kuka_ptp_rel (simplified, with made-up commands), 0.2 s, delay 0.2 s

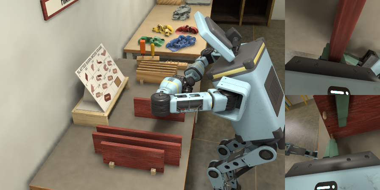R joints 103 27 -102 112 107 -24 -46, 350 92 41, -24 83 -50, 96 28 0, 0. L joints 123 43 -100 132 -94 83 105, 372 153 78, 0 0 -100, 29 -96 0, 19. Torso joints 366. Base. Camera -166 1460 1117, 43 -72 -55, -87 -49 -3

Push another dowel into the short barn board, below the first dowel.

R: PTP_REL {A1 0.15, A2 -0.45, A3 -0.22, A4 -0.07, A5 -0.45, A6 0.32, A7 0.66}
R: GRIP(0.1)
L: PTP_REL {A1 -0.01, A2 -0.07, A3 0.01, A4 -0.04, A5 0.00, A6 0.00, A7 0.03}
L: GRIP(0.0)
